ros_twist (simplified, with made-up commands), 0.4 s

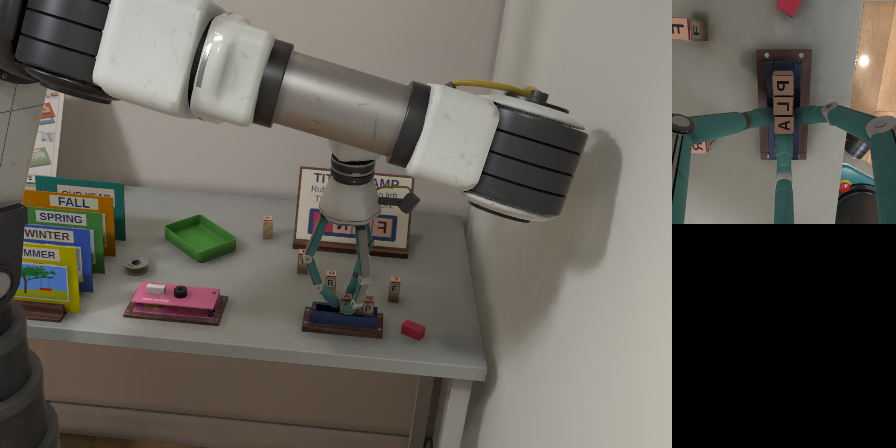R 423 -255 722, 1 -1 -100, -100 -1 -1, 13, tips 0 -15 199, 13 7 200, -8 5 198. Base. Camera -390 -746 1358, 75 47 -47, 56 -82 7

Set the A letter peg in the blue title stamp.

twist: {linear: {x: 0.000, y: 0.000, z: 0.000}, angular: {x: 0.00, y: 0.00, z: 0.00}}
gripper: {position: 0.012}
thumb: {thumb_x: 0.000, thumb_y: -0.013, thumb_z: 0.003}
index: {index_x: 0.015, index_y: 0.016, index_z: 0.006}
middle: {middle_x: -0.007, middle_y: 0.002, middle_z: 0.000}
cmd_vel: {linear: {x: 0.000, y: 0.000}, angular: {z: 0.000}}
